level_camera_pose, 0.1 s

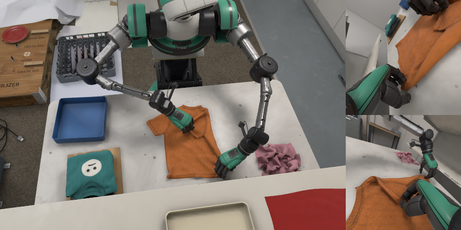R 90 1065 617, 25 96 12, 81 -14 -57, 0, tips 13 46 121, 17 58 126, 4 56 125, -13 49 122, -28 52 109. L 246 1071 398, 5 96 -29, 97 2 23, 33, tips 15 -22 124, 21 -71 125, 4 -70 125, -13 -71 122, -27 -74 109. Base. Camera 1093, 1 85 53, 100 -2 0
R522766404525596512581486443000t500500500i500500500m500500500r500500500l500500500 L561768350505596471597502523033t500500500i500500500m500500500r500500500l500500500 B500500500

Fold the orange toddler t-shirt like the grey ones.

Rt506523488i502480492m501491496l500501500 L561768349505596471597502523033i500501500r500501500l500501500
